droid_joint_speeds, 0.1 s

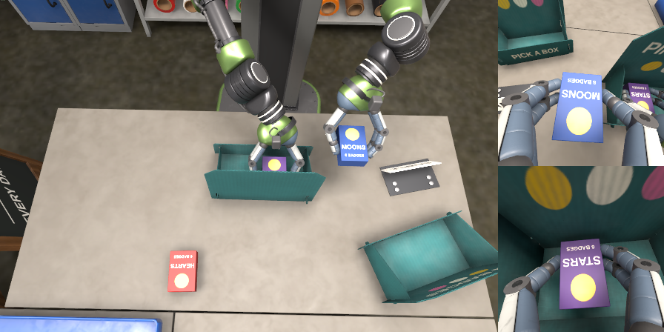R joints -31 -6 81 47 -27 65, 506 29 839, 72 6 -70, 9 -100 0, 53, tips 0 -35 145, 12 35 146, -12 35 146. L joints 6 -26 113 52 -55 53, 454 186 935, 71 6 -70, 9 -100 0, 53, tips 0 35 145, 12 -35 146, -12 -35 146. Torso joints 757. Base. Camera 787 -6 1596, -37 -3 -93, -11 99 1

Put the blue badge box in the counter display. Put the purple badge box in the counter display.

[-0.01, 0.02, -0.08, 0.08, 0.04, -0.09, 0.70, 0.000, -0.033, 0.006, 0.000, 0.026, 0.005, 0.000, 0.033, 0.005, 0.00, 0.00, 0.00, 0.00, 0.00, 0.00, 0.70, 0.000, 0.000, 0.000, 0.000, 0.000, 0.000, 0.000, 0.000, 0.000, 0.000, 0.000, 0.000, 0.00]
